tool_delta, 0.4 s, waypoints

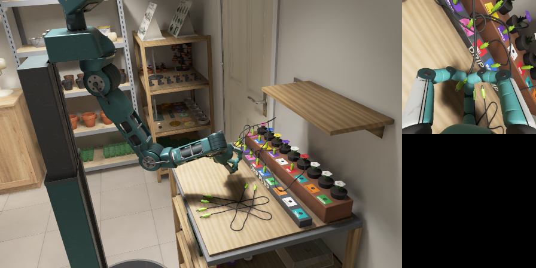R 117 719 1208, 58 71 40, 68 -15 -72, 4, tips 0 -15 136, 4 3 135, -9 5 135. Base. Camera 808, -2 43 90, 100 5 0

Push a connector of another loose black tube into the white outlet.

R522607466461529521496t500507496i495497496m506497495
